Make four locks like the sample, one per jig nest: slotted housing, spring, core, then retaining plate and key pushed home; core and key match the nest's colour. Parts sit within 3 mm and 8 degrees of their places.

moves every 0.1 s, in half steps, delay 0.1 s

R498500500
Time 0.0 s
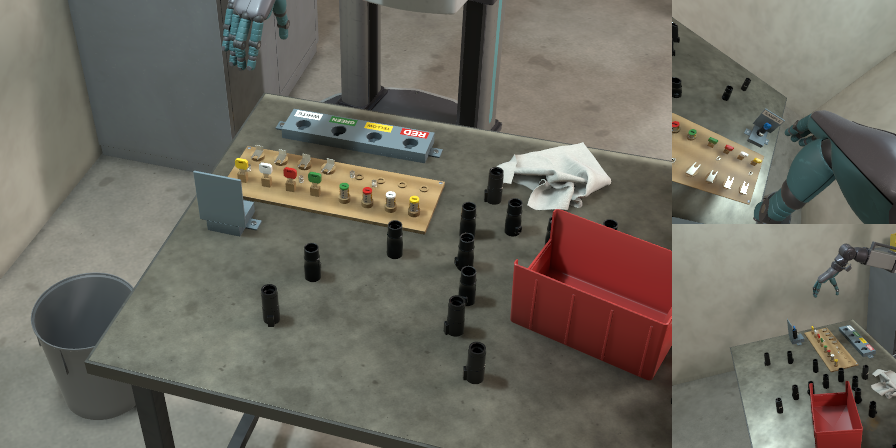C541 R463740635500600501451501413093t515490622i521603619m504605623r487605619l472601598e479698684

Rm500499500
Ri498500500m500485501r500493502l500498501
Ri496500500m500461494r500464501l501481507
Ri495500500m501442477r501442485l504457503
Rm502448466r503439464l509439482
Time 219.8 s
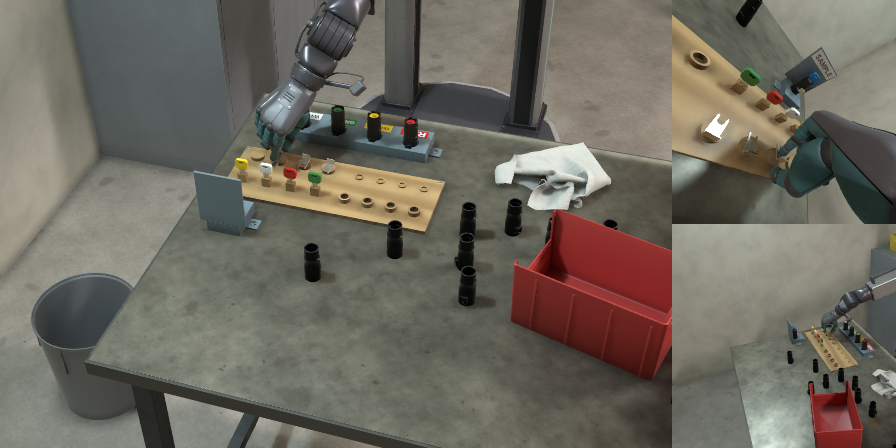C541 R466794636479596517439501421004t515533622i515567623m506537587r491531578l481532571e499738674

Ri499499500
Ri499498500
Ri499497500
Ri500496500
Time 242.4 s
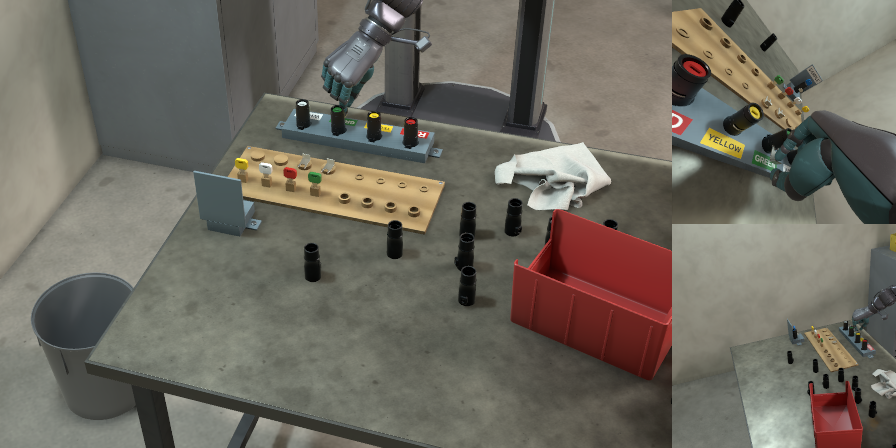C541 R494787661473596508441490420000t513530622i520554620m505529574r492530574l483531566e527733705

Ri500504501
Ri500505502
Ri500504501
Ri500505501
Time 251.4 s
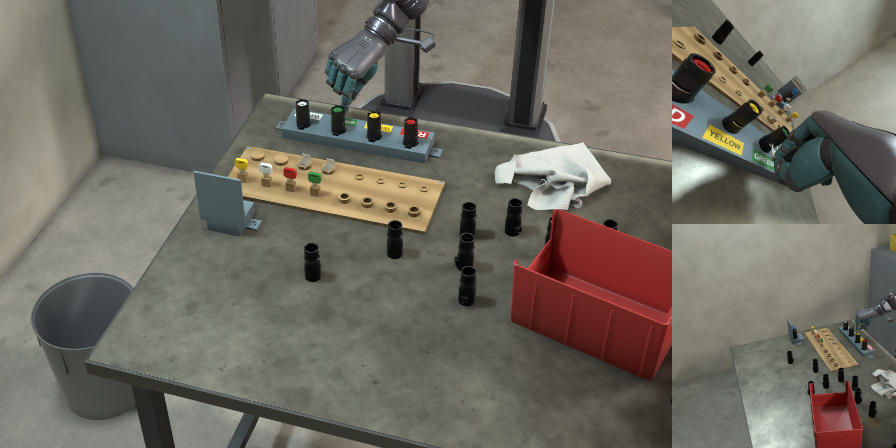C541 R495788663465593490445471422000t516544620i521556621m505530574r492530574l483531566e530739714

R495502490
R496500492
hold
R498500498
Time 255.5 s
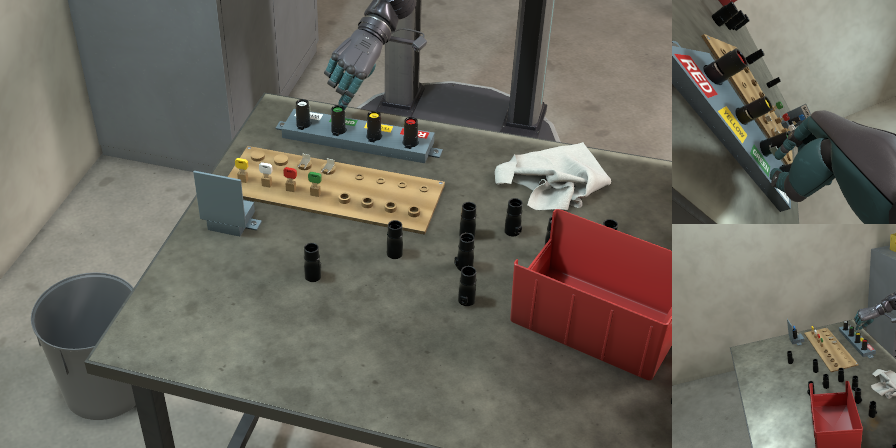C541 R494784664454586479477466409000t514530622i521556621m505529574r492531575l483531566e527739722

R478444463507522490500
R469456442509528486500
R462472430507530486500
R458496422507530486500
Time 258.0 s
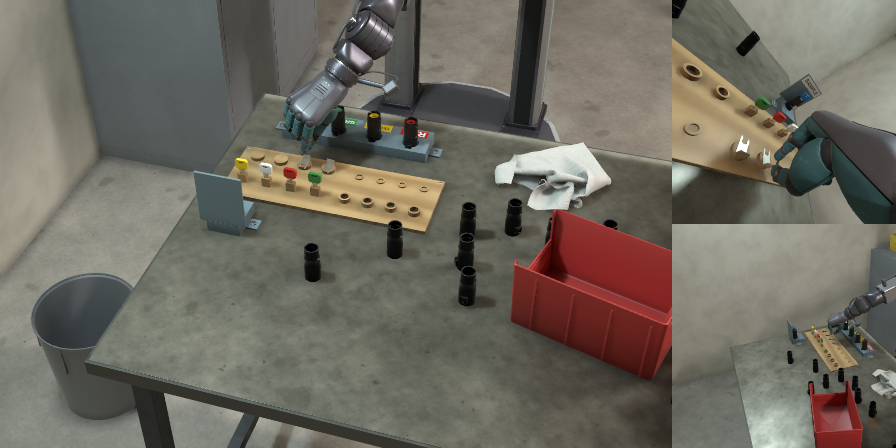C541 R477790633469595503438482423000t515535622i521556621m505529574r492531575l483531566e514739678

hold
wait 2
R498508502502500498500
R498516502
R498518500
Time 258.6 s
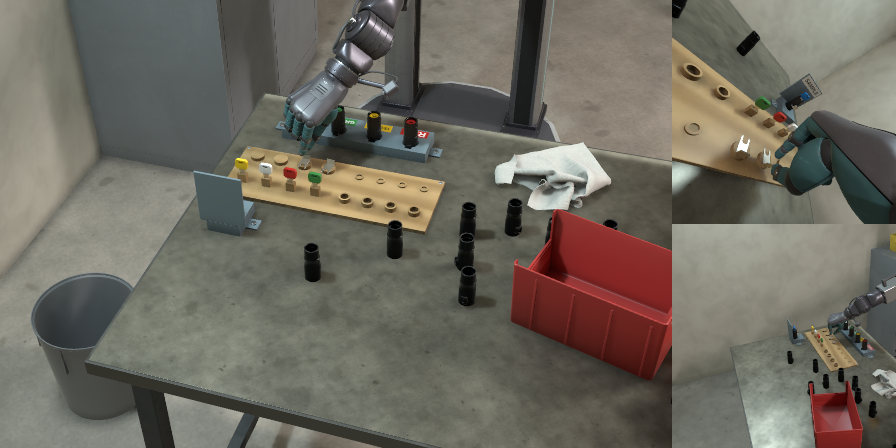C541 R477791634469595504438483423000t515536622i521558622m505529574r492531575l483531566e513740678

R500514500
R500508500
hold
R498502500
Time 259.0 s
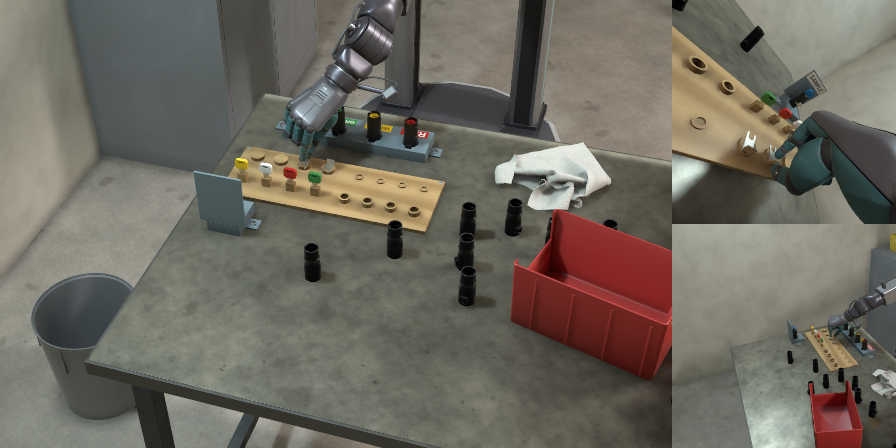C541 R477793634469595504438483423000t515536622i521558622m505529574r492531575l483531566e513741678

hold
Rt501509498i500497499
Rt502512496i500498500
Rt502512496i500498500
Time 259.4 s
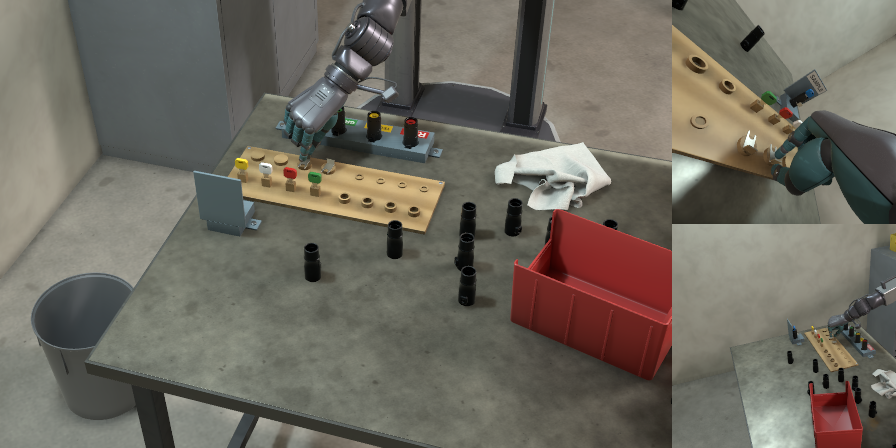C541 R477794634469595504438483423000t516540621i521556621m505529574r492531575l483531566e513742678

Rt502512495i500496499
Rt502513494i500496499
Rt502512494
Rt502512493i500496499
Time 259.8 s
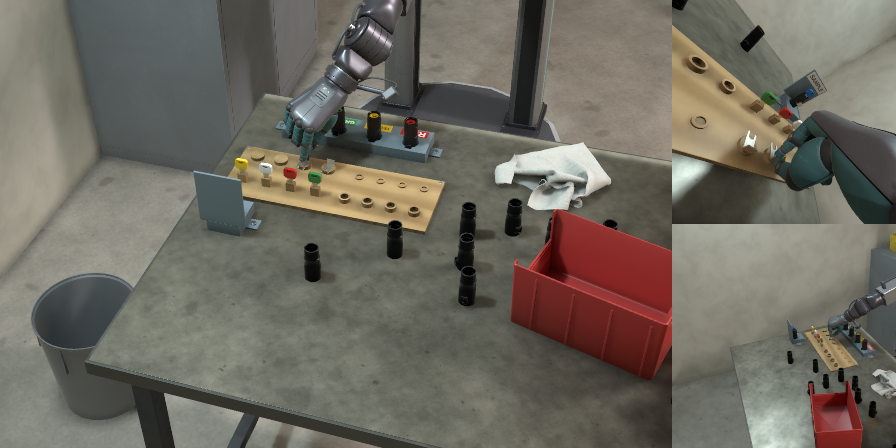C541 R477793634469595504438483423000t517546619i521557622m505530574r492531575l483531566e513742678

Rt502512494
hold
Rt502510495
hold
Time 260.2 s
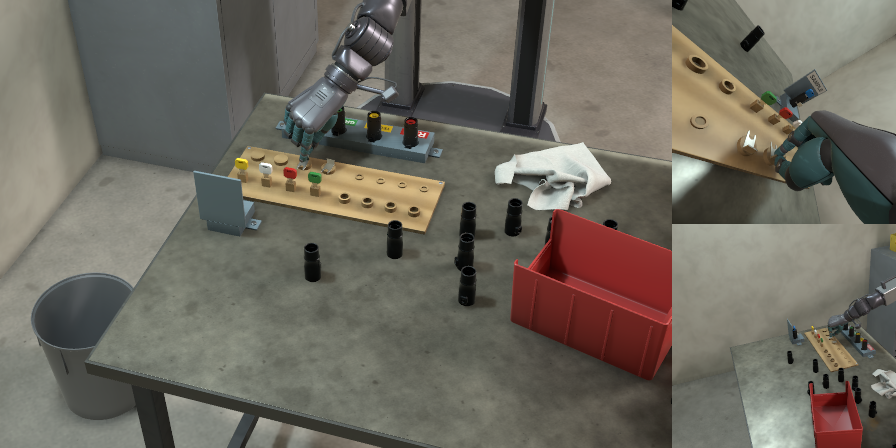C541 R477793634469595504438483423000t517547618i522558622m505530574r492531575l483531566e513742678

hold
R500486498
R502470500
R513462511498498500500
R527460525
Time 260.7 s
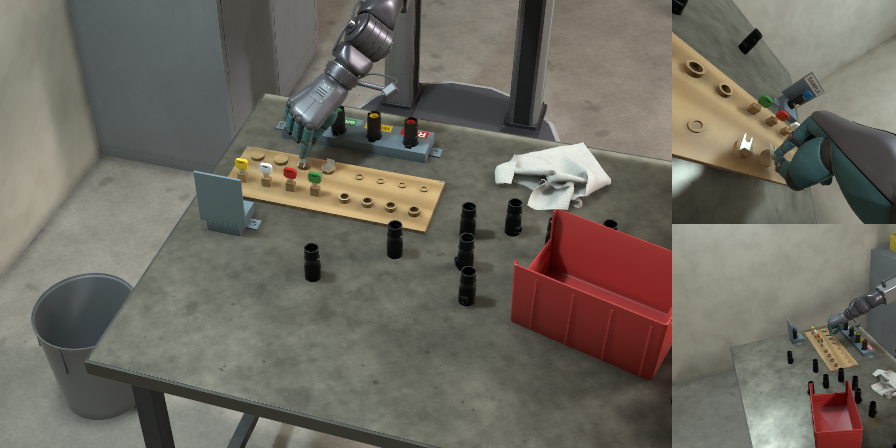C541 R477789634469595504438483423000t517547618i522558622m505530574r492531575l483531566e514737679

R544450536
R554444543498500500500
R561450549
R565462555498500500500
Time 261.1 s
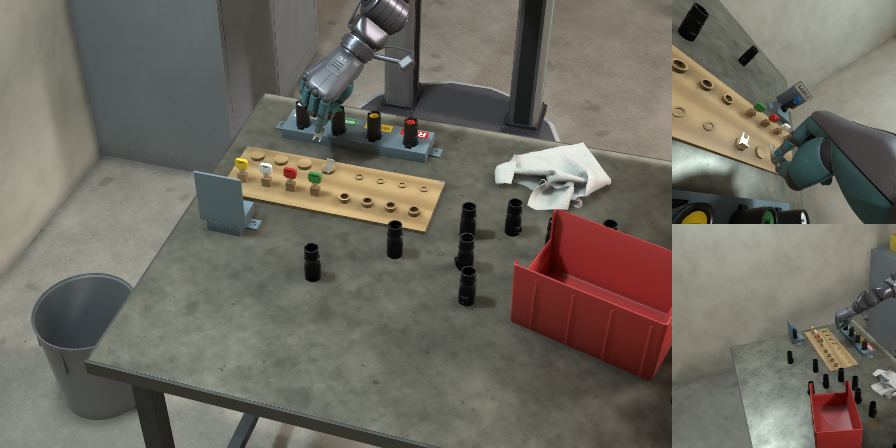C541 R487778642469595502439481423000t517547618i522558622m505530574r492531575l483531566e524728690

R569480557498500500500
R573494560498498500500
R573508560
R569520557498500500500
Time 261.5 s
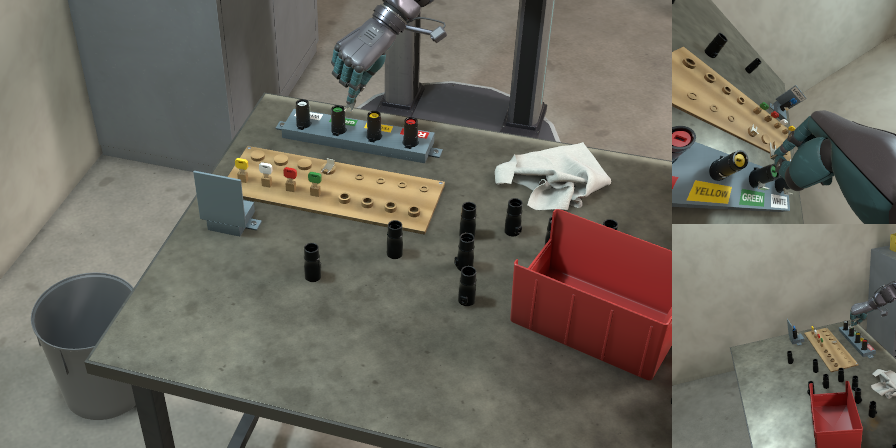C541 R503775655468595499440479423000t517547618i522558622m505530574r492531575l483531566e538726704

R550542538
R529560517
R508554496
R497534484
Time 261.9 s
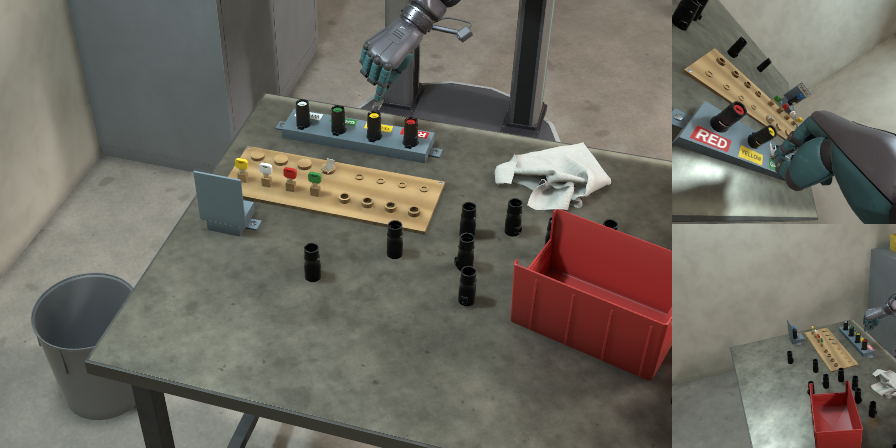C541 R512784662468595498440478423000t517547618i522558622m505530574r492531575l483531566e544734709

R495516486
R498506494
hold
hold
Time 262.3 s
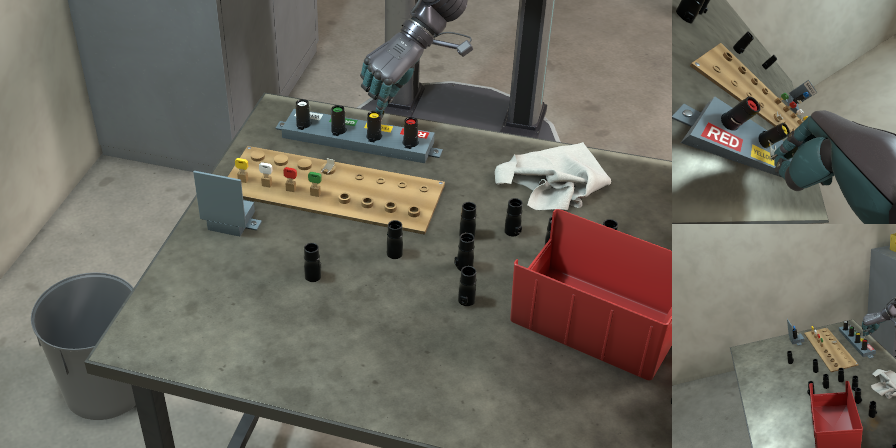C541 R511787660468595499440479423000t517547618i522558622m505530574r492531575l483531566e544736707

R498500498498498502500
R498502500484498505500
R498504502474498507500
R498504502480498505500
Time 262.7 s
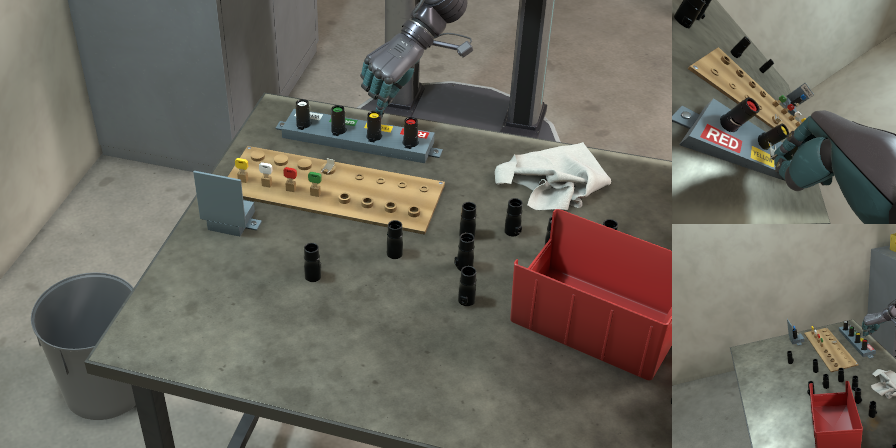C541 R511787659465593489441469425000t517547618i522558622m505530574r492531575l483531566e544739711

R498504498
R498504494
R498506494
R496504492
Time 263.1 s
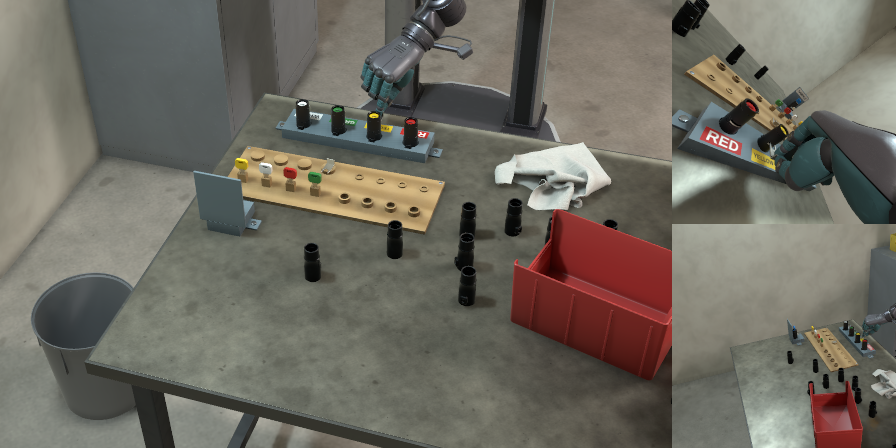C541 R511788659464592485442466426000t517547618i522558622m505530574r492531575l483531566e544740711

R495500490
R496498492
hold
hold
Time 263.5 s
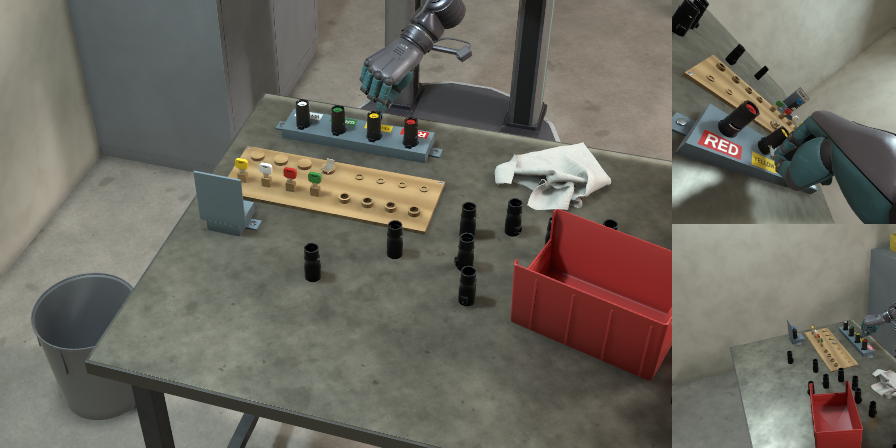C541 R511788657464592485442466426000t517547618i522558622m505530574r492531575l483531566e544740710

hold
R498500496
R498500494
R498500494
hold
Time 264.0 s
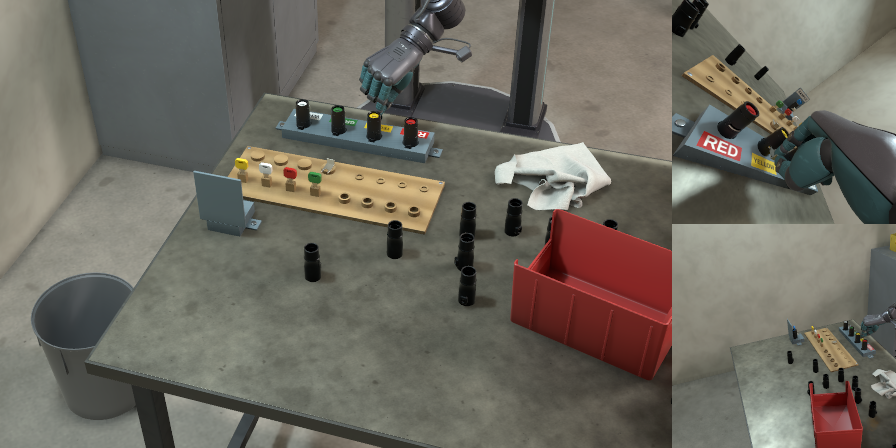C541 R510788657464592485442466426000t517547618i522558622m505530574r492531575l483531566e544740709

hold
Rt499494502i500499500
Rt500493501
hold
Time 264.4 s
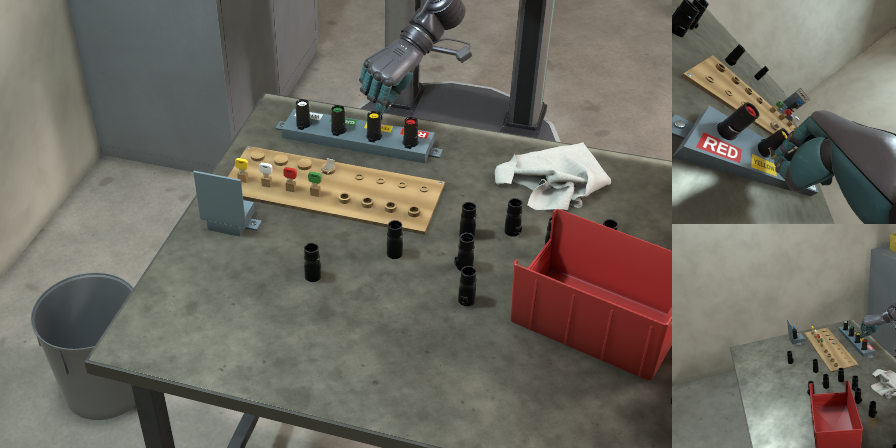C541 R510788656464592485442466426000t517544619i522558622m505530574r492531575l483531566e544740709

Rt500494500
Rt499493500i500501500
Rt498493501
hold
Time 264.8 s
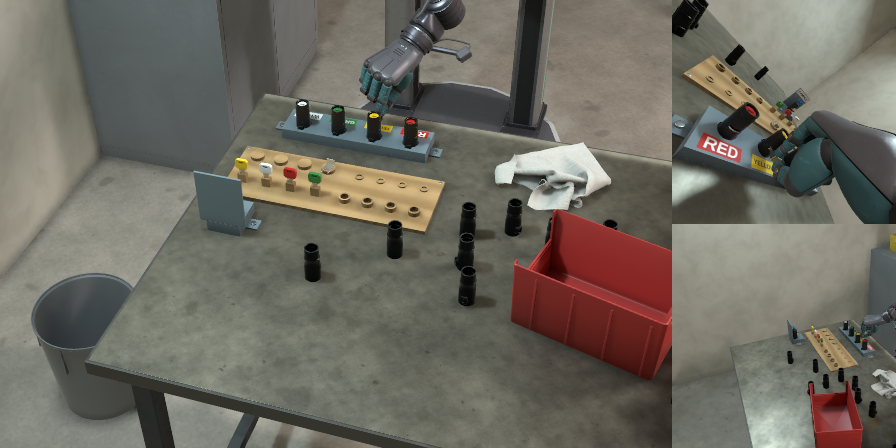C541 R510788656464592485442466426000t516537620i522558622m505529574r492531575l483531566e544740709

Rt499497501
Rt499497501
hold
Rt499498501
hold
R498498500
R498486504500498500500
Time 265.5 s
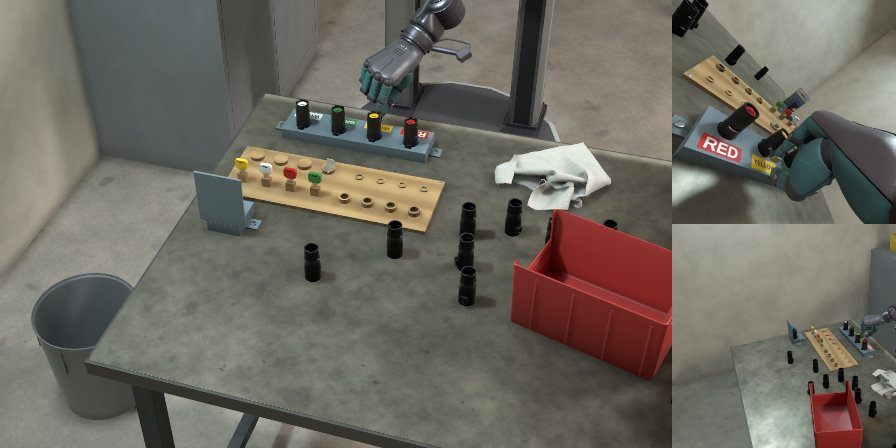C541 R510788656464592485442466426000t514531622i522558622m505529574r492531575l483531566e544740709

R500476508500494502500
R503484516502486506500
R503500522505478510500
R503516520503476510500
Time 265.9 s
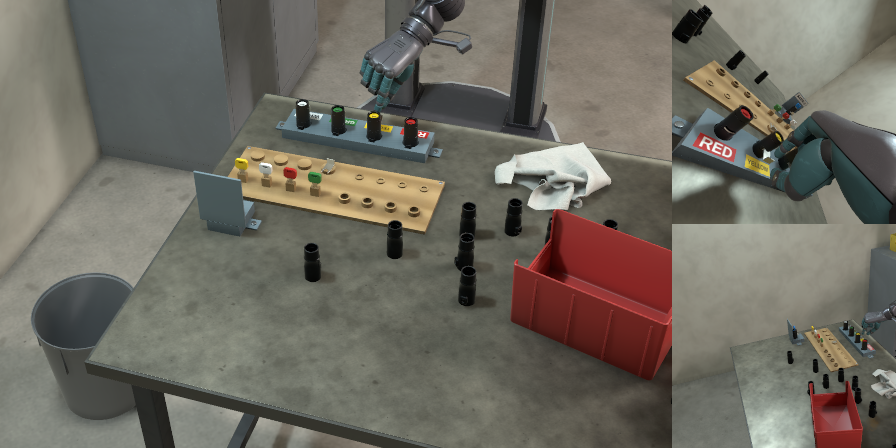C541 R511784659463591484449465422000t514530622i522558622m505529574r492531575l483531566e543738715

R501526512502478508500
R498522496502486506500
R493512484500494502500
R491504480500498500500
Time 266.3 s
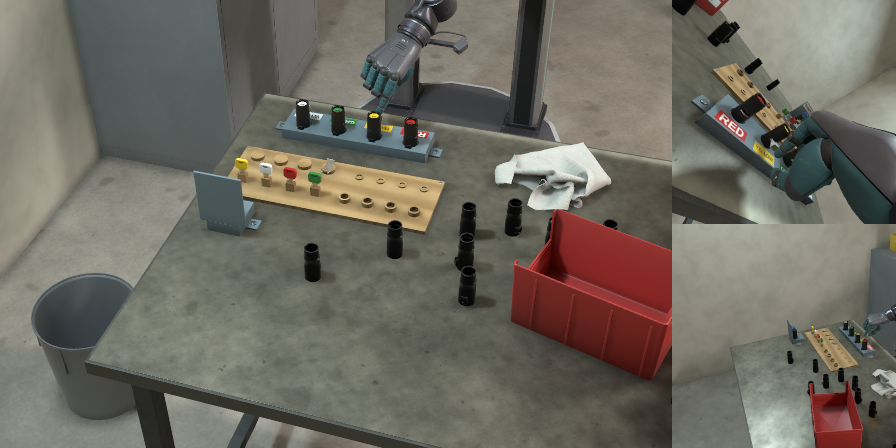C541 R511789660460589480462464415000t514530622i522558622m505529574r492531575l483531566e541742717

R493500482
R495500490
R498500496
hold
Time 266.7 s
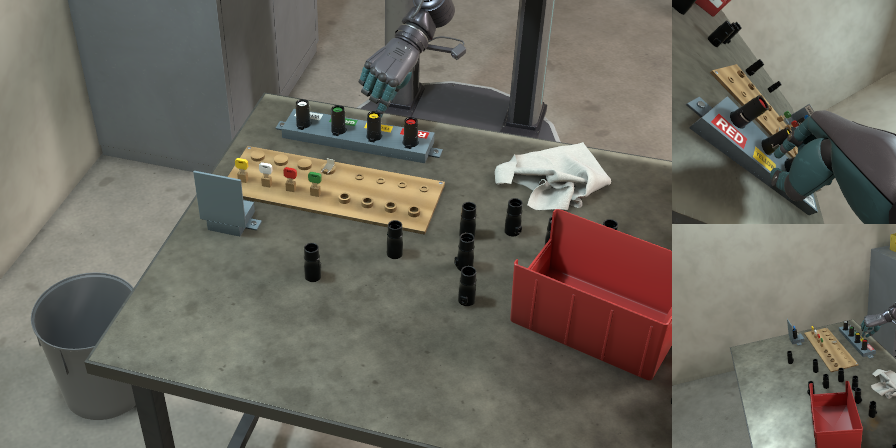C541 R510789657460589480462464415000t514530622i522558622m505529574r492531575l483531566e541742715

R498500498
R498498500
R501482510
R501462514500502500500
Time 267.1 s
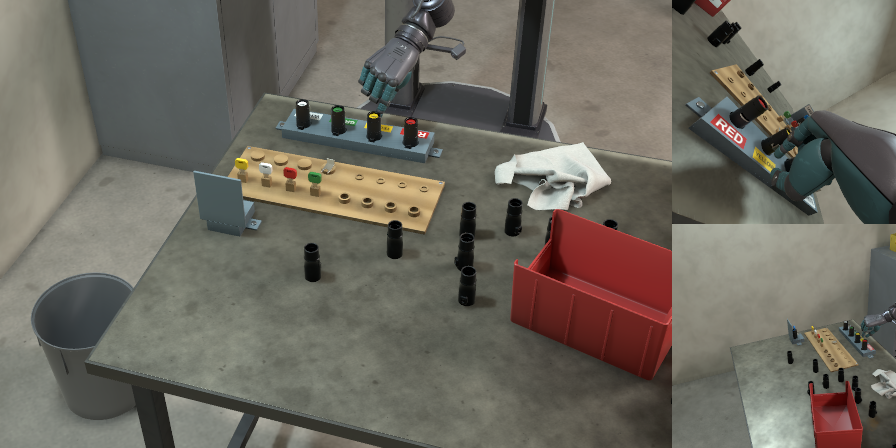C541 R510788658460589480462464415000t514530622i522558622m505529574r492531575l483531566e541741716

R488444493504508496500
R470438463510516493500
R455454438514524491500
R446478425514526491500
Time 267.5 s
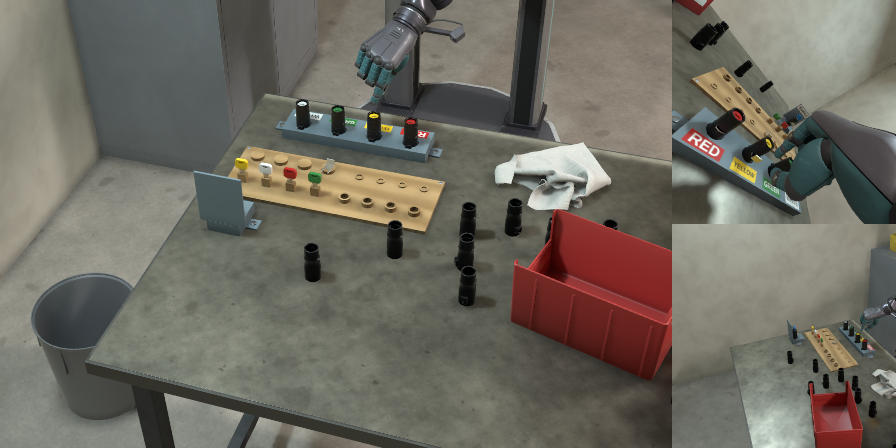C541 R507777654462591487454469417000t514531622i522558622m505529574r492531575l483531566e538729706

R442510423512524491500
R444534429510520492500
R449550435506516494500
R453556440504512496500
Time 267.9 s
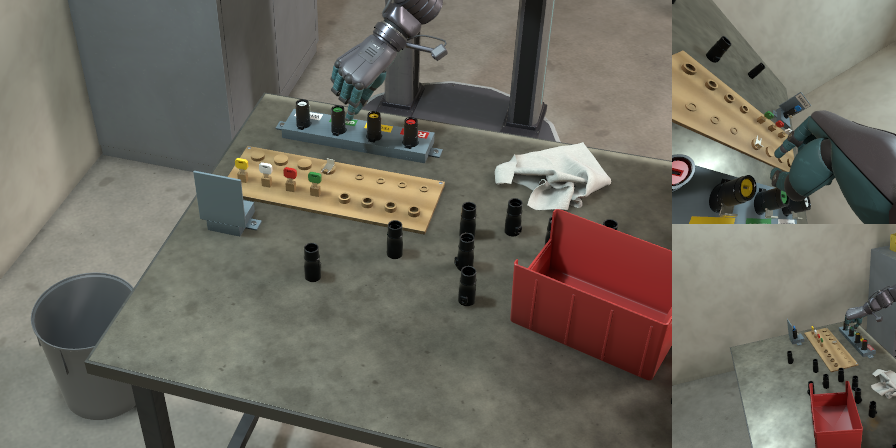C541 R495780639467594502439480424000t514531622i522558622m505529574r492531575l483531566e529732683

R461550452504508498500
R472538463502504498500
R485520481
hold
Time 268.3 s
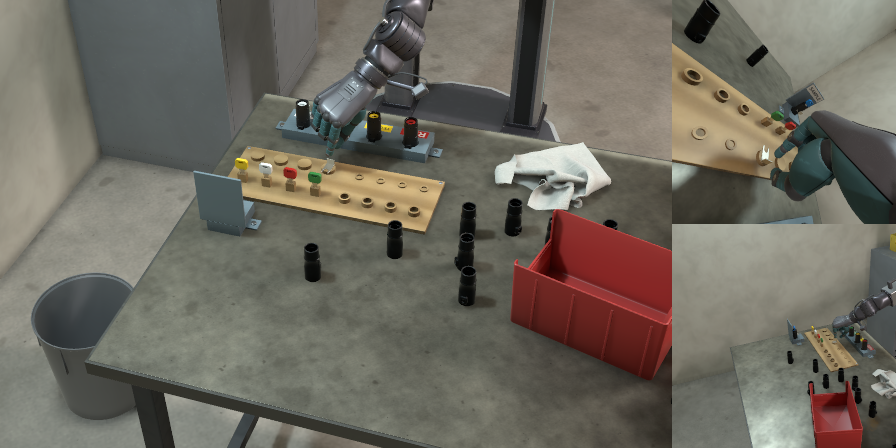C541 R488790629470595506434483427000t514531622i522558622m505529574r492531575l483531566e524739673

hold
hold
hold
Rt501505501i499500500
hold
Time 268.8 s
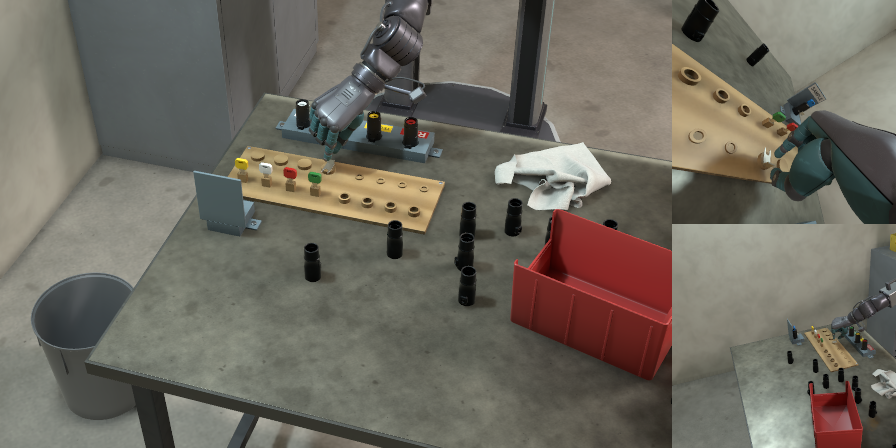C541 R488790629469595505434483427000t514531622i522558622m505529574r492531575l483531566e524739673

Rt501505500
hold
hold
hold
hold
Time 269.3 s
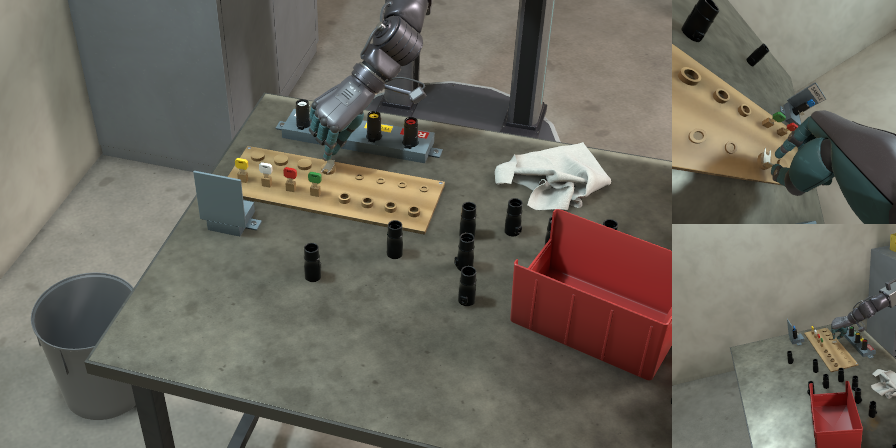C541 R488790629469595505434483427000t515536622i521558622m505529574r492531575l483531566e524739673

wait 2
R498506500500504500500
R498512498500508500500
R498516498
R498516498
R498512500
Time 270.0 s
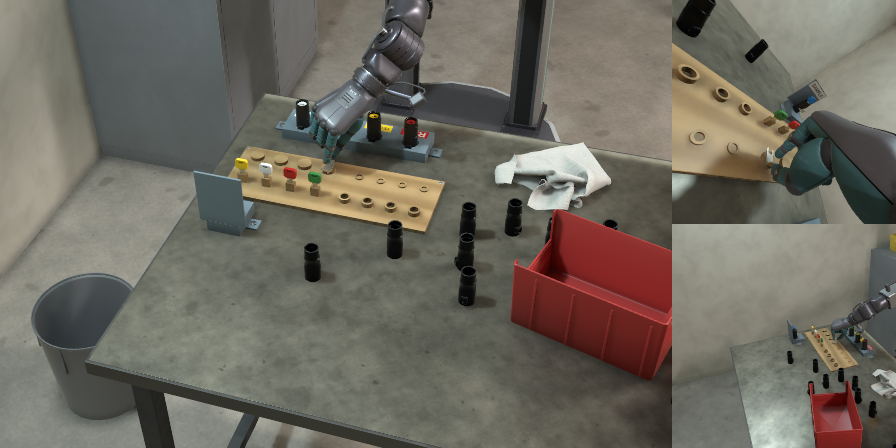C541 R488792629469595506432483429000t515536622i521558622m505529574r492531575l483531566e524741671

hold
hold
hold
Rt502512496i501497499
hold
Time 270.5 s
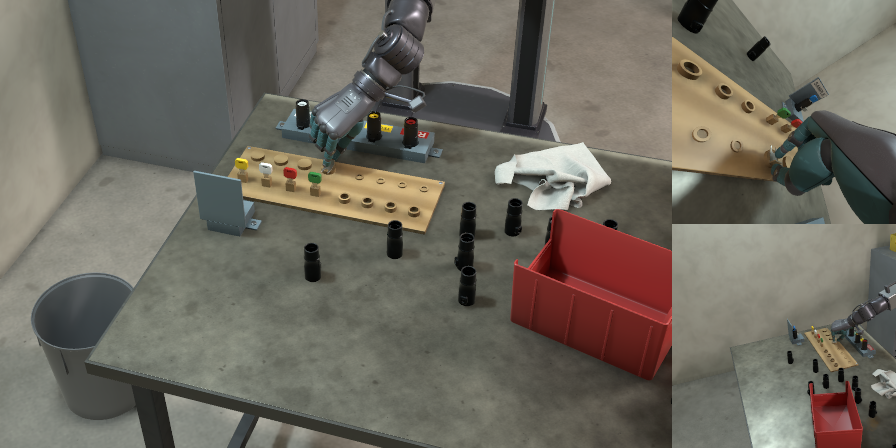C541 R488793629469595506432483429000t515538621i521558622m505529574r492531575l483531566e524742672

Rt502511496i500497499
Rt501510496i499495498
Rt501511495
hold
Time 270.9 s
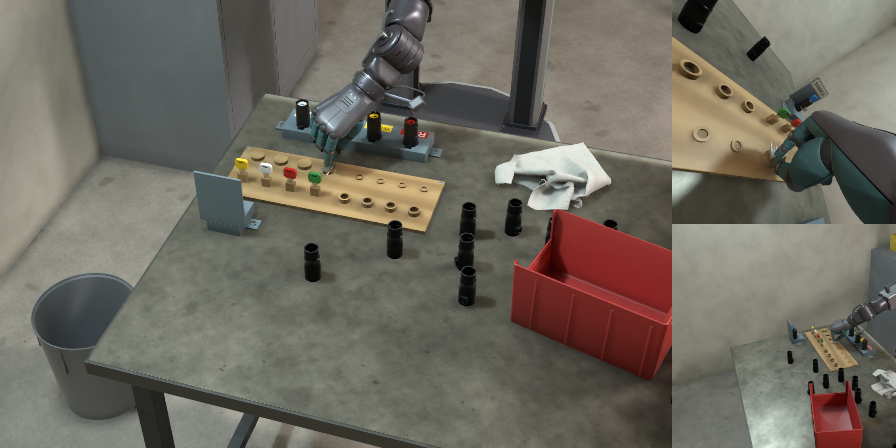C541 R488793629469595506432483429000t517545619i521557621m505530574r492531575l483531566e524742672

Rt502511495
hold
hold
R498486500
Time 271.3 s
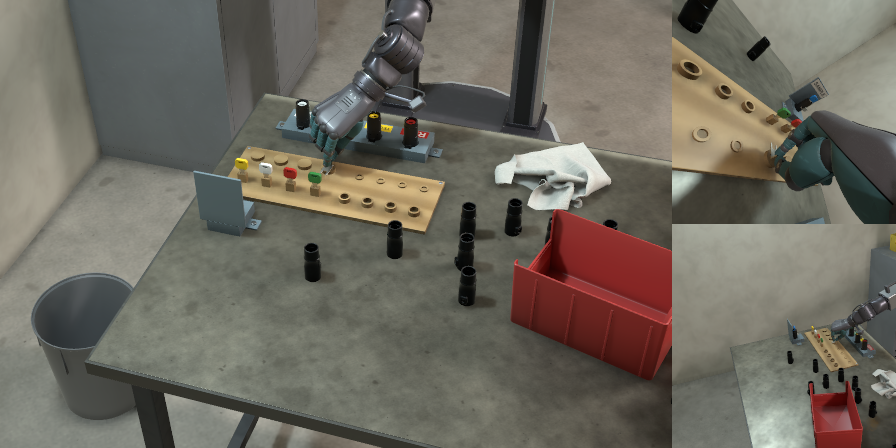C541 R488793629469595506432483429000t517547619i521558621m505530574r492531575l483531566e524742672

R502470502
R517462511
R533460522500498500500
R552452535498496500500
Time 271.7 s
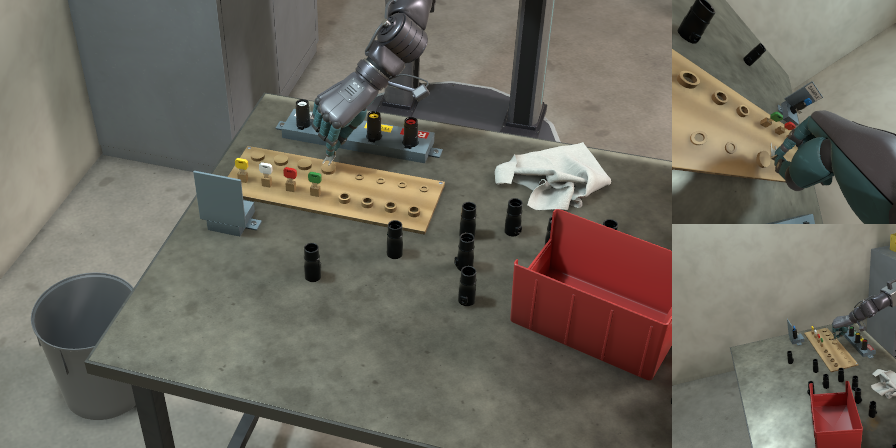C541 R492786632469595506432482429000t517547619i521558621m505530574r492531575l483531566e527735675

R564444543498494500500
R568448547498494500500
R575462550498494500500
R579478554498494500500
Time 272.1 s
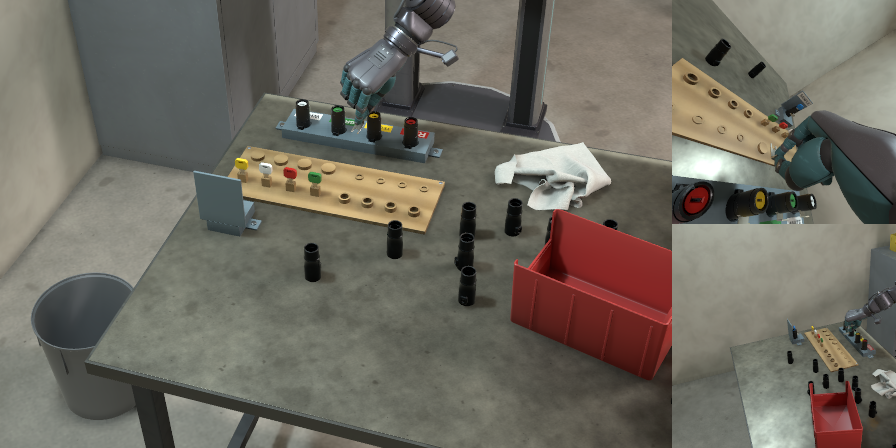C541 R506776642469595502436480426000t517547619i521558621m505530574r492531575l483531566e540727688

R583492556498494500500
R583504556498494500500
R579516552498494500500
R558542537
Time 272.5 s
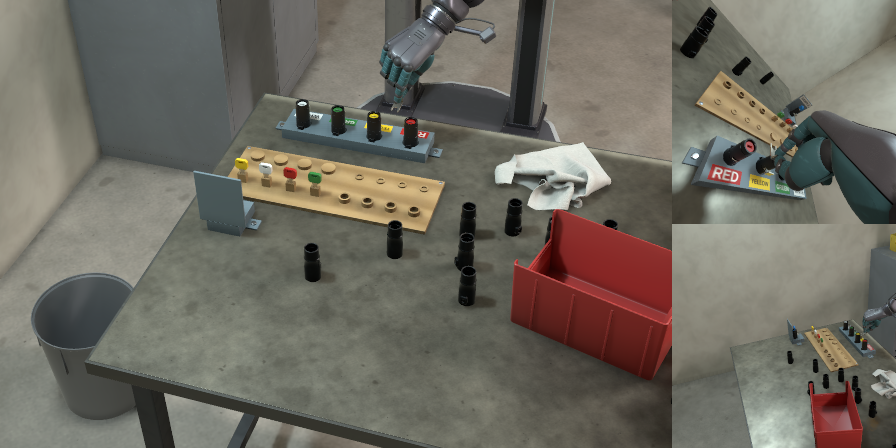C541 R524776654467595498439478424000t517547619i521558621m505530574r492531575l483531566e554727702

R535562518500498500500
R514556495
R497536482
R493518484
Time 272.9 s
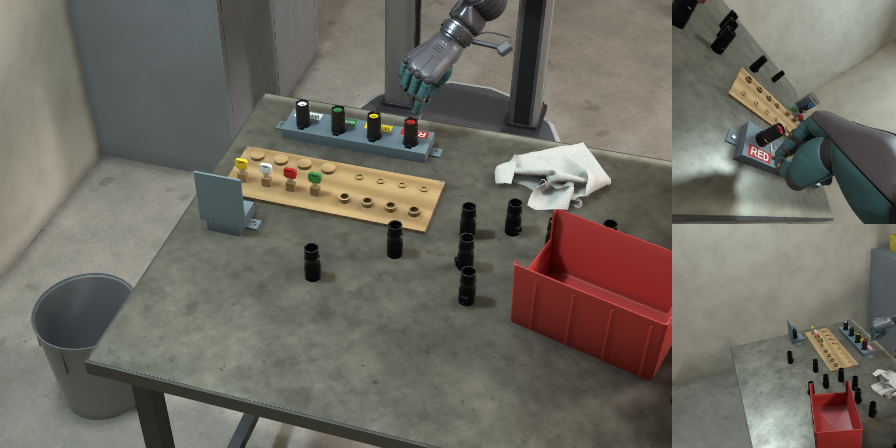C541 R528786654467594498440477423000t517547619i521558621m505530574r492531575l483531566e558736702

hold
hold
hold
R498500500496496500500
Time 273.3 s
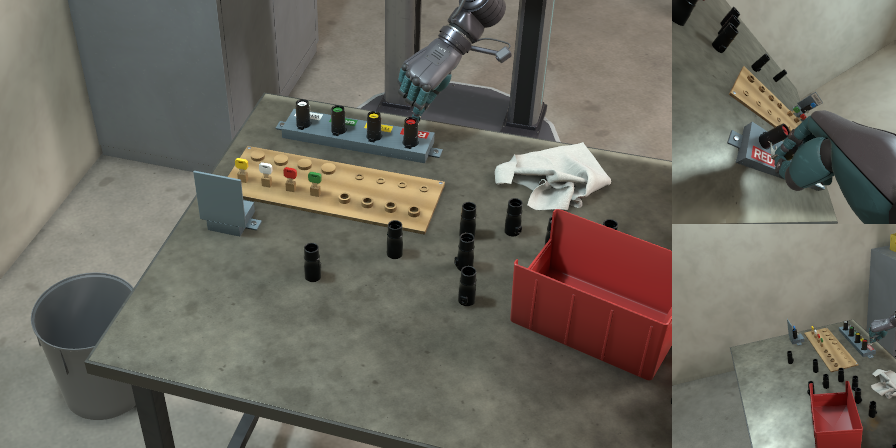C541 R528787654467594498440478423000t517547618i521558621m505530574r492531575l483531566e557736701

R498502502486492505500
R498502504480490507500
R500504504480488507500
R498504500484490505500
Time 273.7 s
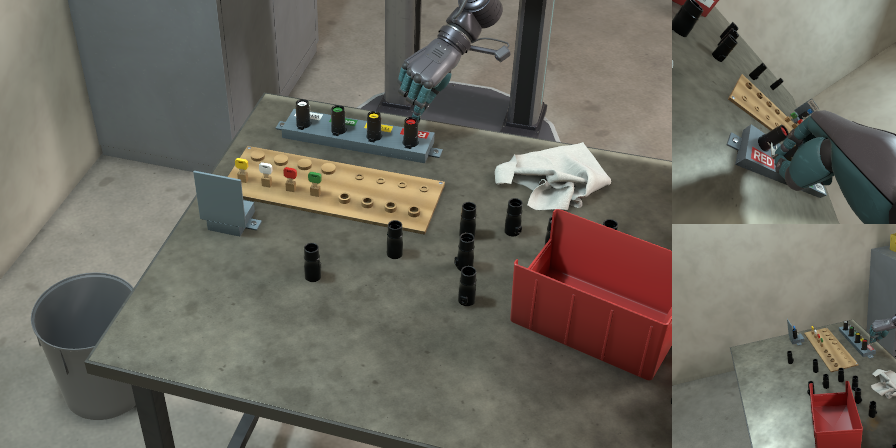C541 R528787654464592484447466422000t517548618i521559622m505530574r492531575l483531566e557740708

hold
R498502496498498500500
R498506494
R496506494
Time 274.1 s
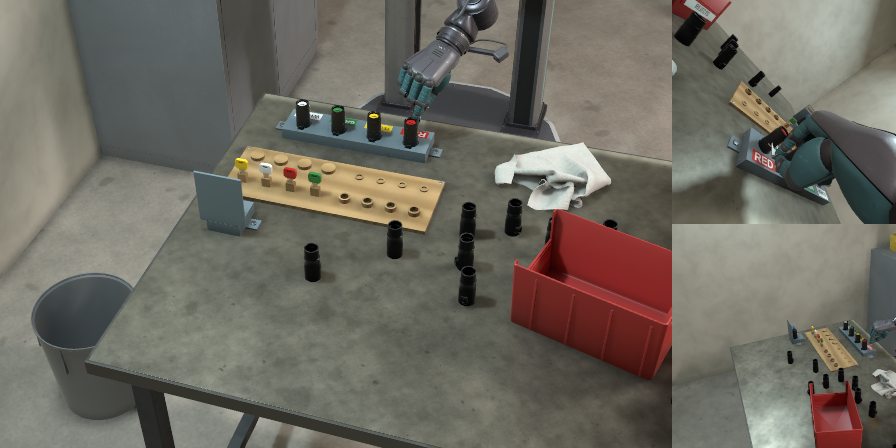C541 R528788653463591480449463422000t517548618i521559622m505530574r492531575l483531566e557741709

R496502492
R495500490
R495498490
R496498492
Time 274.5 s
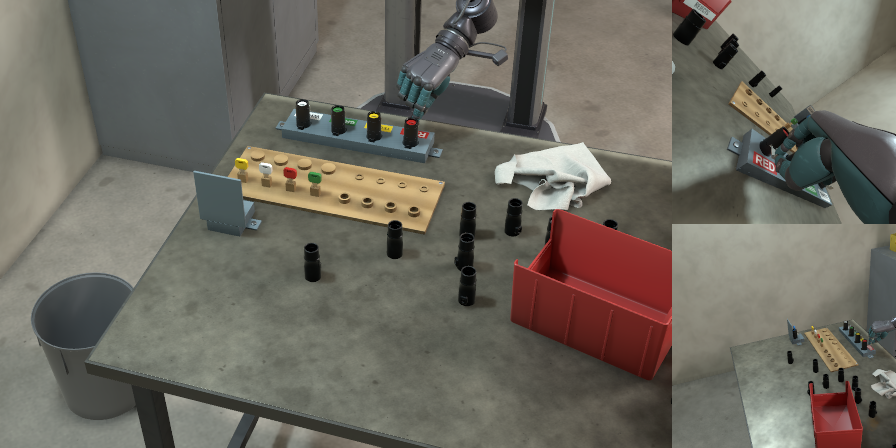C541 R527788651464591480449463422000t517548618i521559622m505530574r492531575l483531566e556742707

hold
hold
hold
Rt499493501i500499500
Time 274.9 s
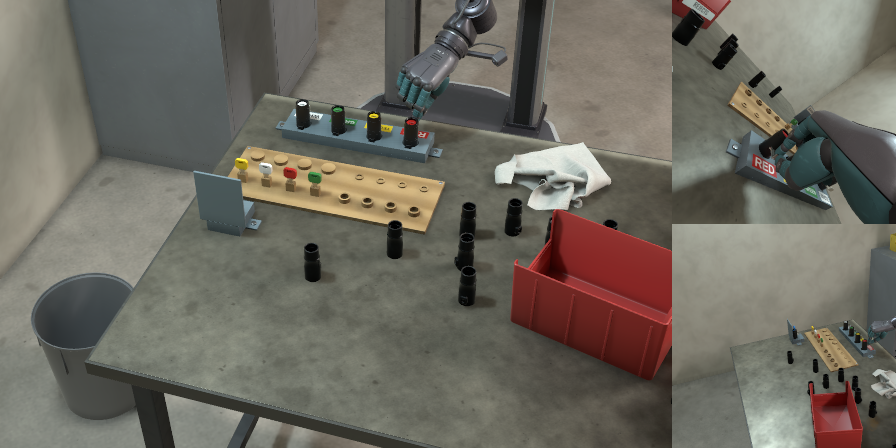C541 R527788651464591480449463422000t517548618i521559622m505530574r492531575l483531566e556742707

Rt500492502i500499500
Rt500491502i500499500
Rt499490502
Rt498492501i500501500
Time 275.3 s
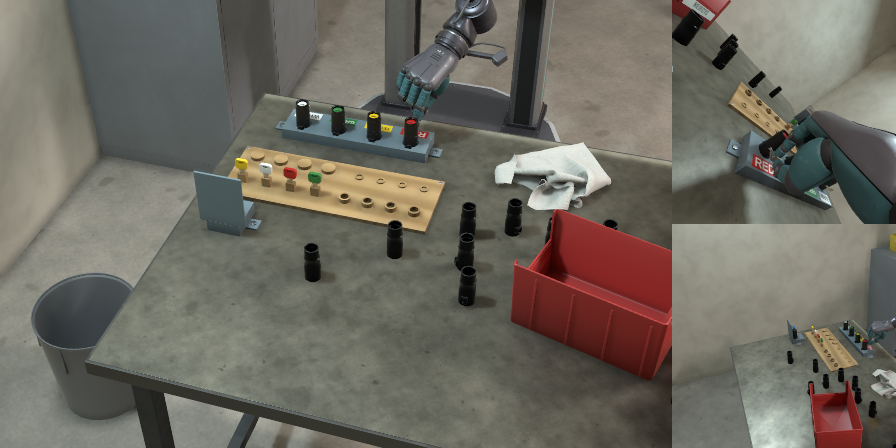C541 R527788651463591480449463422000t516538620i521558622m505529574r492531575l483531566e556742707

Rt498493501
Rt499497500
Rt499498501
hold
Rt500499501
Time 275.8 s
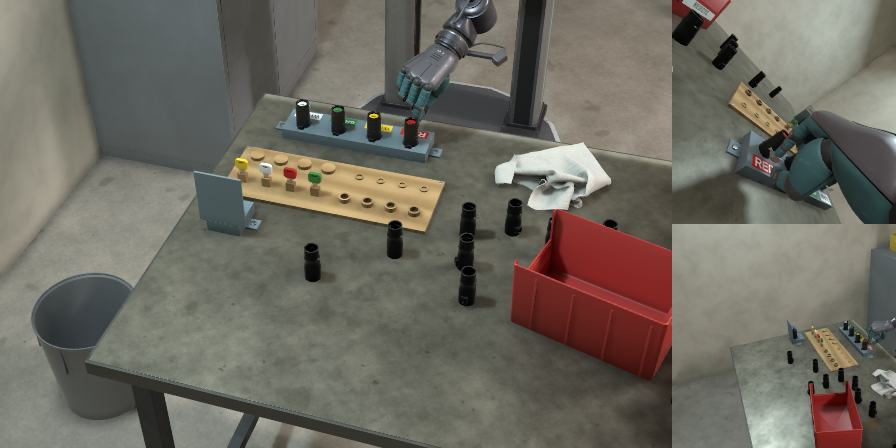C541 R527788651463591480449463422000t514531622i521559622m505529574r492531575l483531566e556742707

Rt500499500
hold
R498498500
R500486502500498502500
R500478508500492502500
R501484516502482504500
R499498522504474506500
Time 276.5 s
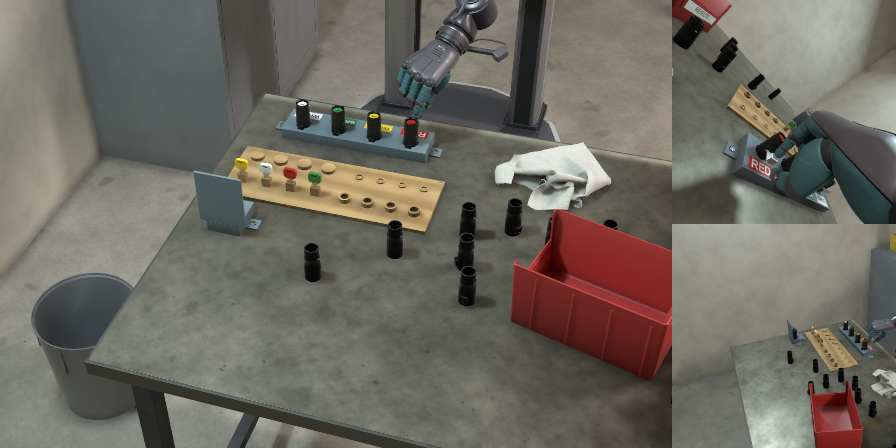C541 R528785652463591479453462420000t514530622i521559622m505529574r492531575l483531566e555739711

R499514520506472508500
R499522512504472506500
R496520498502480504500
R493514486
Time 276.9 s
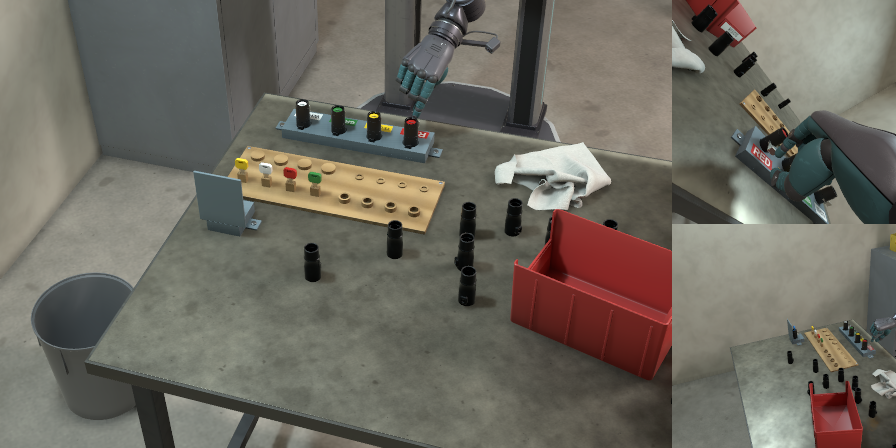C541 R528788656463589475472463411000t514530622i521559622m505529574r492531575l483531566e551741716

R493506480502498500500
R493502482
R493500490
R496500496
